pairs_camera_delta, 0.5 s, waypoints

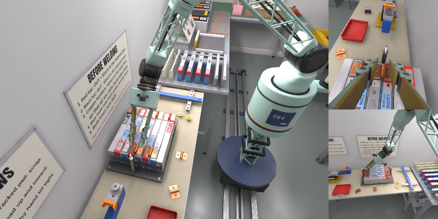R -127 148 899, -18 98 1, -97 -18 16, 32. Camera 904, 0 -72 -70

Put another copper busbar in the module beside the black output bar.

position x=+101 y=-37 z=-8 rotation rx=-1.5 ry=-0.5 rz=+0.5
